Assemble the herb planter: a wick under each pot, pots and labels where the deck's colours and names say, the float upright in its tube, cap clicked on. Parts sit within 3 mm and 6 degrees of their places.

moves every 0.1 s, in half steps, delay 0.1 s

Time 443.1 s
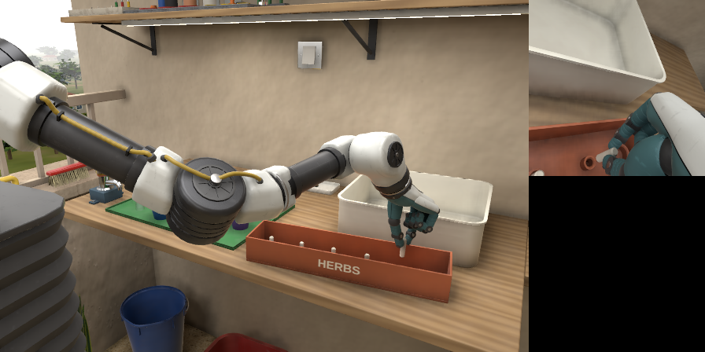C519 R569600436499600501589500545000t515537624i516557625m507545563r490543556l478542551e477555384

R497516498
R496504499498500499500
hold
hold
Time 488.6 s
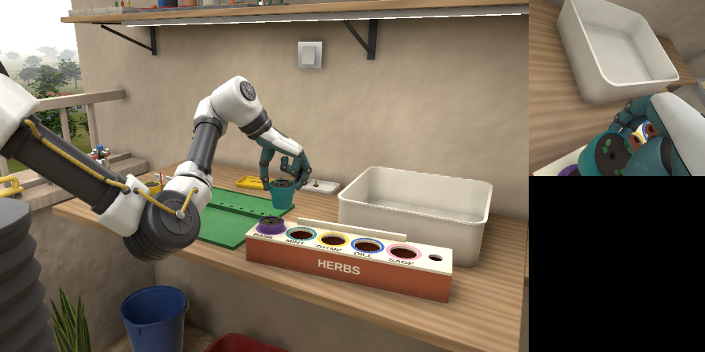C519 R512580467500600500598500518052t515510624i524576625m506577625r490542556l478542551e457573400

R542536451500518500500
R523546472500514500500
R508540489498508499500
R501524498498504499500
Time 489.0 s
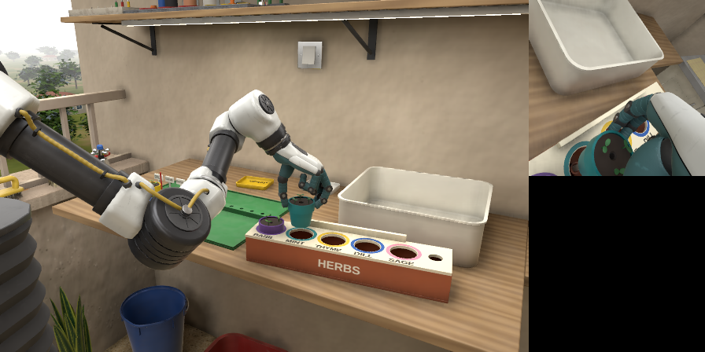C519 R520587458500600500600500505052t515510624i524576625m506577626r490543556l478542551e463568388

R497510500
hold
hold
hold
R498506499
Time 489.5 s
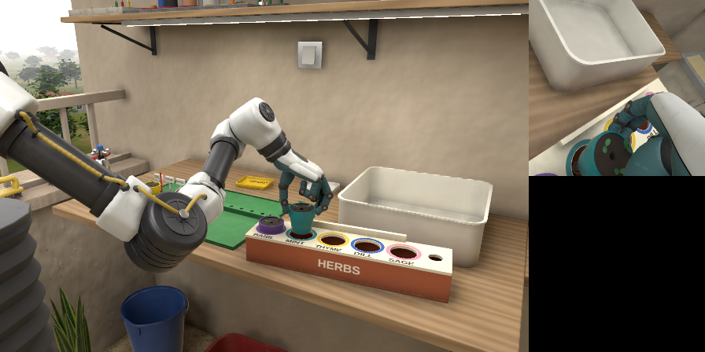C519 R520590458500600499600500504052t515510624i524576625m506577626r490543556l478542551e461569389

R498516499
R498524499
R498524499
R497526500
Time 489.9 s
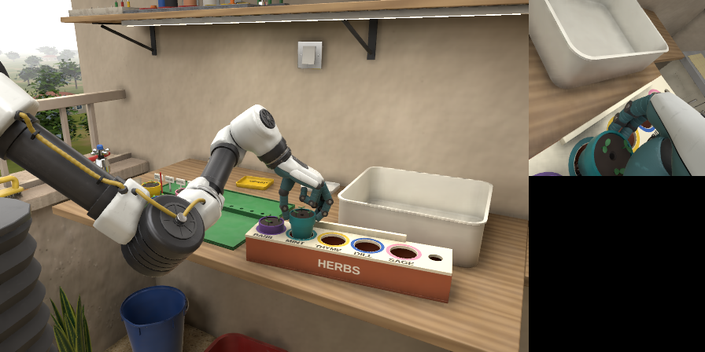C519 R520594458500600499600500504052t515510624i524576625m506577626r490543556l478542551e460571388

R497528500
R497526500
R497520500
R497510500
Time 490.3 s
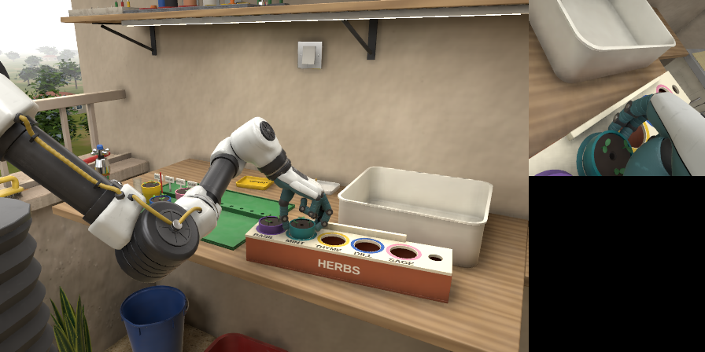C519 R520600458500600499600500504052t515510624i524576625m506577626r490543556l478542551e458573388

hold
R498498499
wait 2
Rt500505500i500498500m500497500
Rt500501500i499500500m500499500
Rt500498500i500502500m500502500
Rt500496500i500504500m500504500
Rt500494500i500511500m500511500r500499502l500499501
